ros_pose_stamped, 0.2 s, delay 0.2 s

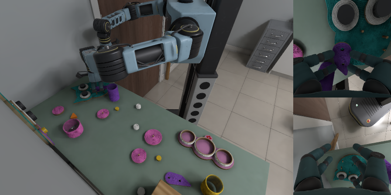R 452 -62 101, 0 0 -100, -69 72 0, 51, tips 19 -34 131, 19 33 131, -19 33 131, -19 -33 131. L 485 124 43, 0 0 -100, 25 -97 0, 29, tips 18 22 108, 19 -23 109, -19 -20 110, -19 20 110. Base. Camera 208 746 618, 1 -70 -72, -100 -1 -1
right_pose: {position: {x: 0.4522, y: -0.0622, z: 0.1012}, orientation: {x: 0.374, y: -0.927, z: 0.001, w: 0.000}}
right_gripper: {position: 0.0508}
right_thumb: {thumb_x: 0.0189, thumb_y: -0.0336, thumb_z: 0.1312}
right_index: {index_x: 0.0186, index_y: 0.0334, index_z: 0.1310}
right_middle: {middle_x: -0.0186, middle_y: 0.0334, middle_z: 0.1311}
right_ring: {ring_x: -0.0186, ring_y: -0.0335, ring_z: 0.1314}
left_pose: {position: {x: 0.4851, y: 0.1239, z: 0.0427}, orientation: {x: -0.992, y: -0.125, z: 0.000, w: 0.001}}
left_gripper: {position: 0.0285}
left_thumb: {thumb_x: 0.0184, thumb_y: 0.0220, thumb_z: 0.1085}
left_index: {index_x: 0.0186, index_y: -0.0227, index_z: 0.1087}
left_middle: {middle_x: -0.0186, middle_y: -0.0201, middle_z: 0.1097}
left_ring: {ring_x: -0.0186, ring_y: 0.0195, ring_z: 0.1096}
base: {forward: 0.0000, left: 0.0000, turn_left: 0.000}

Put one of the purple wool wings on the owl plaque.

right_pose: {position: {x: 0.4523, y: -0.0621, z: 0.1012}, orientation: {x: 0.374, y: -0.927, z: 0.002, w: 0.000}}
right_gripper: {position: 0.0504}
right_thumb: {thumb_x: 0.0189, thumb_y: -0.0334, thumb_z: 0.1311}
right_index: {index_x: 0.0186, index_y: 0.0331, index_z: 0.1310}
right_middle: {middle_x: -0.0186, middle_y: 0.0330, middle_z: 0.1310}
right_ring: {ring_x: -0.0186, ring_y: -0.0331, ring_z: 0.1313}
left_pose: {position: {x: 0.4845, y: 0.1242, z: 0.0234}, orientation: {x: -0.993, y: -0.115, z: 0.000, w: 0.001}}
left_gripper: {position: 0.0246}
left_thumb: {thumb_x: 0.0183, thumb_y: 0.0203, thumb_z: 0.1081}
left_index: {index_x: 0.0186, index_y: -0.0207, index_z: 0.1075}
left_middle: {middle_x: -0.0186, middle_y: -0.0151, middle_z: 0.1057}
left_ring: {ring_x: -0.0186, ring_y: 0.0145, ring_z: 0.1056}
base: {forward: -0.0001, left: 0.0001, turn_left: 0.000}
